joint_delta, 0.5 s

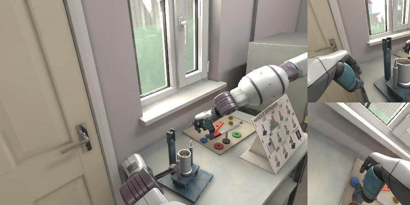R joints 62 69 -67 93 30 -59 85, 677 -572 40, -2 -3 -100, 76 -65 1, 25, tips 24 27 133, 25 90 135, 9 54 92. L joints 67 13 -53 70 63 -37 1, 833 -164 116, 0 -48 -88, -79 54 -30, 20, tips 22 -38 153, 30 -78 154, 6 -78 155. Torso joints 490. Base. Camera 575 329 663, 34 -84 -42, -94 -33 -9

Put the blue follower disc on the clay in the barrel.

R487486500482481511515501t500500500i500500500m500500500 Lt500500499i500499500m499500500 B500500500
